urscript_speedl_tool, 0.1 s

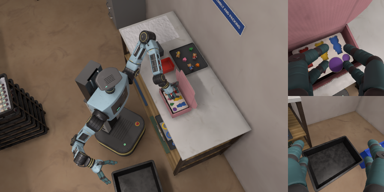R -264 1583 247, 79 53 -30, -23 -20 -95, 112, tips 19 -66 131, 19 66 131, -19 66 131, -19 -66 131. L 184 1556 790, 57 81 -14, -4 -14 -99, 25, tips 19 21 131, 19 -21 131, -19 -21 132, -19 21 131. Base. Camera 2519, -3 89 45, 100 3 0

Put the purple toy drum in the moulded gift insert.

speedl(in_tool([0.000, 0.000, 0.000, 0.00, 0.00, 0.00]), a=5) # right
rq_move(0) # right
set_thumb([0.000, 0.000, 0.000]) # right
set_index([0.000, 0.000, 0.000]) # right
set_middle([0.000, 0.000, 0.000]) # right
set_ring([0.000, 0.000, 0.000]) # right
speedl(in_tool([-0.046, 0.100, 0.111, -0.05, 0.04, 0.08]), a=5) # left
rq_move(198) # left
set_thumb([0.000, 0.000, 0.000]) # left
set_index([0.000, 0.000, 0.000]) # left
set_middle([0.000, 0.000, 0.000]) # left
set_ring([0.000, 0.000, 0.000]) # left
set_base([0.000, 0.000, 0.00])
